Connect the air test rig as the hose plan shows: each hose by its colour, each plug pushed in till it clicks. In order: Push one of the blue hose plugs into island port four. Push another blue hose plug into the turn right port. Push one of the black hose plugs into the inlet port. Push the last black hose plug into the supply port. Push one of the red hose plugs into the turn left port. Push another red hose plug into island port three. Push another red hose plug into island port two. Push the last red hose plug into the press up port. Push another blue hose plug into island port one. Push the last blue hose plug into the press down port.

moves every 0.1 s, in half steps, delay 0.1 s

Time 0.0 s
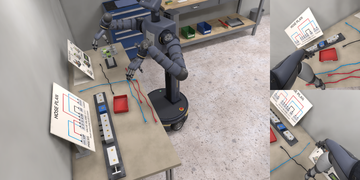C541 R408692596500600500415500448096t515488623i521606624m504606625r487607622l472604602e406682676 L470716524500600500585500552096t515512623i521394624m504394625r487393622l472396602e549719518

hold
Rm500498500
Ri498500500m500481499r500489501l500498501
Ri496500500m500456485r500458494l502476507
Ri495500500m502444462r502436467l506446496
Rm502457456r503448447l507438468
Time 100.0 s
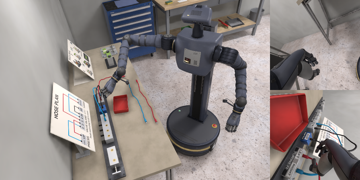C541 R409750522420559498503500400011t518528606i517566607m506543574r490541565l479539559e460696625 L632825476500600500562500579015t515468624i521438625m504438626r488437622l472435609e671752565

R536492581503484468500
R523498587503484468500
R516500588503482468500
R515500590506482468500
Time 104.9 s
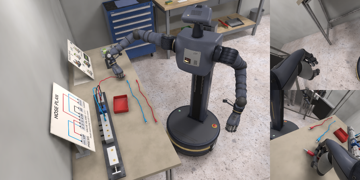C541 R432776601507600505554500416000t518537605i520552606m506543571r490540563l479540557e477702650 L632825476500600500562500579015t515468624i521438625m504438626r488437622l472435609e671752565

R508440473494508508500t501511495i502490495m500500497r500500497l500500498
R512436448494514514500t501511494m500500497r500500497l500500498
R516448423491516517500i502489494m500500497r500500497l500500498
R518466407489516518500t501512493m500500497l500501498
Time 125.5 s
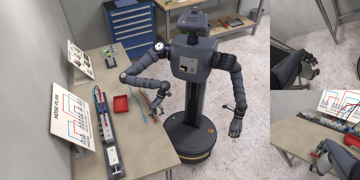C541 R502770470512592463405500469012t518528607i517566608m506543574r490540566l479539560e451728534 L631825463500600500550500587015t515468624i521438625m504438626r488437622l472435609e657750556

R499500525500504500500 L499500499 B509500506
R498500521500504500500 L496500498 B507500505
R496500517e494494505 B506500504
R498500513500502500500e497494503 L496498498500502500500
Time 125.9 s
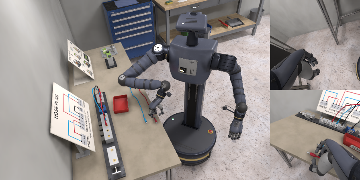C541 R502770470512592463405500470012t518528607i517566608m506543574r490540566l479539560e448729530 L631825460500600500549500587015t515468624i521438625m504438626r488437622l472435609e655751554

R498500507 L496500498
R498500504 L496500498
R498498504500502500500 L497500500
R499500501
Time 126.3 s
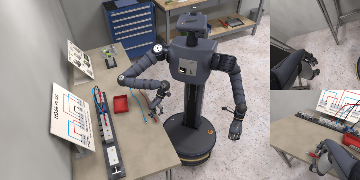C541 R501770471512592463405500470012t518528607i517566608m506543574r490540566l479539560e447729530 L630825459500600500549500587015t515468624i521438625m504438626r488437622l472435609e655751553

hold
hold
hold
R492522494
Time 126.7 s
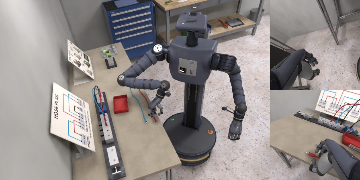C541 R501770471511592463404500471012t518528607i517566608m506543574r490540566l479539560e448729530 L629825459500600500549500587015t515468624i521438625m504438626r488437622l472435609e655752553

R484542488500502500500
R483544491
R492534497
R499520499
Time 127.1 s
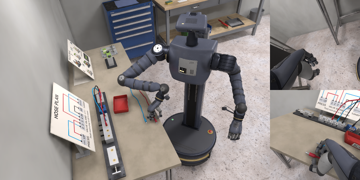C541 R498777470511592463404500472012t518528607i517566608m506543574r490540566l479539560e447731532 L629825459500600500549500587015t515468624i521438625m504438626r488437622l472435609e655752553

hold
R500504500
Rt499500500i500498500
Rt500503499i501496499m500500498r500500497l500500498
Rt500505498i501495498m500500497
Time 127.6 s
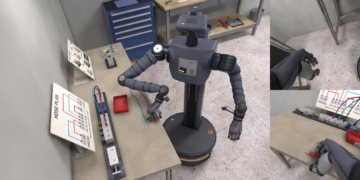C541 R498779469511592462404500472011t518528606i518565607m506543574r490540566l479539560e448732533 L629825459500600500549500587015t515468624i521438625m504438626r488437622l472435609e655752553

Rt500507498i501494498m500500497r500500497l501500497
Rt501513496i502488495m500500497r500500497l501500497
Rt502519491i503483490m500500497r500500497
Rm500500497r500500497l500500498
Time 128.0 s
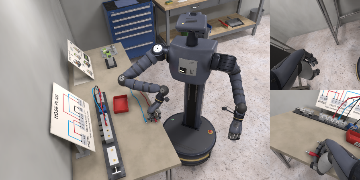C541 R498779469511592462404500472000t518536604i519558605m506543570r490540562l479539556e448732533 L629825459500600500549500587015t515468624i521438625m504438626r488437622l472435609e655752553

R500496500t502517490i503484490m500500497r500500497l500500498
R500478500t501512493i502487493m500500497l500501498e498486491
R502454496504498502500t501508495i501490495m500500497r500501497l500501498e492474483
R507432480511494503500t500504497i501494497m500500497r500501497l500501498e502464460
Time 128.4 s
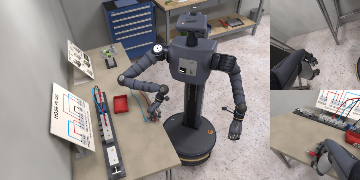C541 R498776470511592463404500472000t518537605i518559606m506543566r490540559l479540554e447731533 L629825459500600500549500587015t515468624i521438625m504438626r488437622l472435609e655752553

R513422464520488507500m500500497l500501498e513452437
R524430440525484510500t500506496i501493496m500501498r500501498e519426412
R532448419526482511500t500505497i501494497l500501499e531402398
R535462405526484511500t501509496i502491496m500502499r500502499e545394399
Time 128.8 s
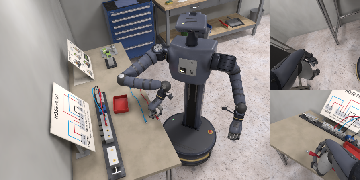C541 R501761461509597478407500463000t518536604i519558606m506544563r490541556l478541551e449720520 L629825459500600500549500587015t515468624i521438625m504438626r488437622l472435609e655752553

R537470404526484511500t501512495i502489495e559396408
R537472404525484512500t501514493i502487493e573400417 Le499500501
R534472404523484514500t502516491i503485491e580430427
R535472402523484514500t502518488i503482488e585458436
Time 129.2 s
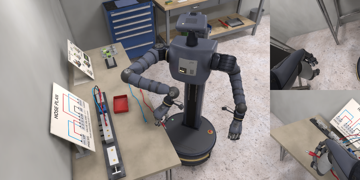C541 R509755440501600498412500452000t518537605i521558607m506546562r490543556l478542551e461698499 L629825459500600500549500587015t515468624i521438625m504438626r488437622l472435609e654752553

R531474404522484515500t503520487i501481487
R513472407521482516500t504522485i504480486
R488474419521482516500t504522486
R448480458521484516500t504522485
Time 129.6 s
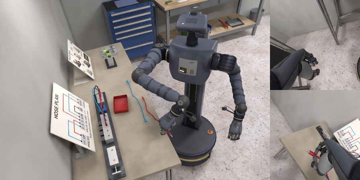C541 R513749421490598515419500442000t517537605i519556606m506546562r490543556l478542551e480691487 L629825459500600500549500587015t515468624i521438625m504438626r488437622l472435609e654752553

R412490499521484516500
R393496525519484518500t503521486i504481487e448480529
R394496532518484519500t503517490i504484491m500500499r499501499l500501499
R400496532519484521500t502513493i502488494
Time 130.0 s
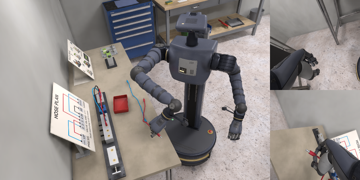C541 R494747421475593528426500432000t517538605i519556607m506546562r490543556l478542551e479687488 L629825459500600500549500587015t515468624i521438625m504438626r488437622l472435609e654752553

R402496533519482521500t502511495i502490495
R401498534519482521500t502511494e453484535
R400498532519484521500i500489494m500500501l501499500e459480535
R400496532517484522500
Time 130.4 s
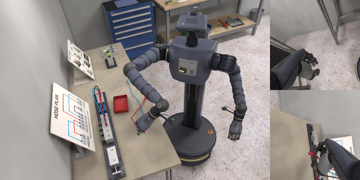C541 R472746429457583536436500423000t517537606i519556608m506546561r489543555l478543550e468684496 L629825459500600500549500587015t515468624i521438625m504438626r488437622l472435609e655752553

R402498533516484523500
R402498533516484523500t502511494r500500501
R401498534516484523500l500500501
R401498534515484525500
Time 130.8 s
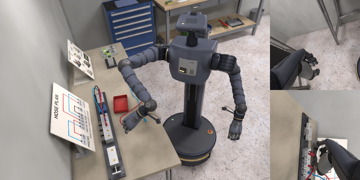C541 R450745436440570539445500416000t517538606i523555607m506546562r490543555l478542550e459682504 L629825459500600500549500587015t515468624i521438625m504438626r488437622l472435609e654752553

R402500533513484526500
R404508531513484526500
R407518531512484525500
R421528529510486520500e466534542
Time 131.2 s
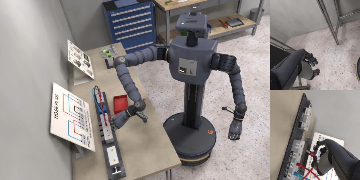C541 R429745443424553538455500410000t517538606i523555607m506546562r490543556l478542551e451682513 L629825459500600500549500587015t515468624i521438625m504438626r488437622l472435609e654752553

R438534524508488517500e469550537
R454534518505492512500e478542529
R468528513503496506500
R484516506
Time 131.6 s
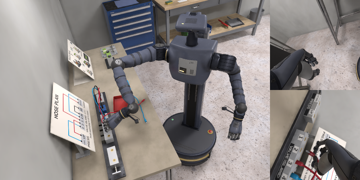C541 R416751448416543534462500407000t517538606i523555607m506546562r490543556l478542551e445690521 L629825459500600500549500587015t515468624i521438625m504438626r488437622l472435609e654752553

R494508503
hold
hold
hold
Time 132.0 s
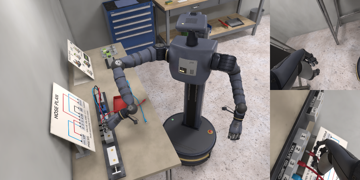C541 R415753448416542534462500407000t517538606i523555607m506546562r490543556l478542551e445691521 L629825459500600500549500587015t515468624i521438625m504438626r488437622l472435609e654752553

hold
hold
hold
hold
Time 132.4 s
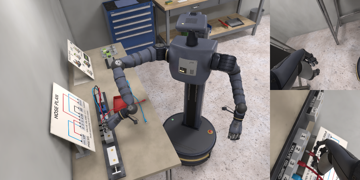C541 R415753448416542534462500407000t517538606i523555607m506546562r490543556l478542551e445691521 L629825459500600500549500587015t515468624i521438625m504438626r488437622l472435609e654752553

hold
hold
R496498498504502510500
R492500497506504519500e509520481
R490502495509506522500e511528479
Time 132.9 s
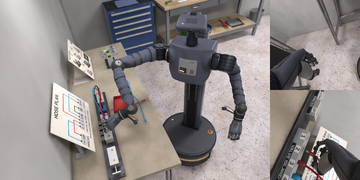C541 R414753448415540535462500408000t517538606i523555607m506546562r490543556l478542551e445691521 L629825459500600500549500587015t515468624i521438625m504438626r488437622l472435609e654752553

R490502495510506520500e514522477
R490500495509506522500
R493500495508504520500
R496500498507502513500
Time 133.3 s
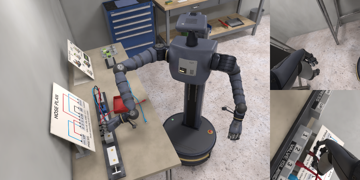C541 R412752447412522542457500410000t517538606i523555607m506546562r490543556l478542551e449697514 L629825459500600500549500587015t515468624i521438625m504438626r488437622l472435609e654752553

R497502500
hold
hold
hold
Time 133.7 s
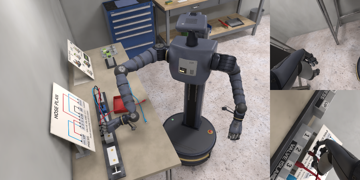C541 R411752447411517543457500410000t517538606i523555607m506546562r490543556l478542551e450698513 L629825459500600500549500587015t515468624i521438625m504438626r488437622l472435609e654752553

R497506500
R494512503
R494514503
R499512501499500499500
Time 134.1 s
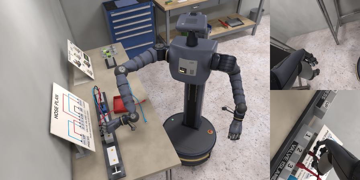C541 R411754447411517543457500410000t517538606i523555607m506546562r490543556l478542551e450699513 L629825459500600500549500587015t515468624i521438625m504438626r488437622l472435609e654752553

R506506500496500493500
R508500500493500487500
R508496500492500483500
R508498500492500483500
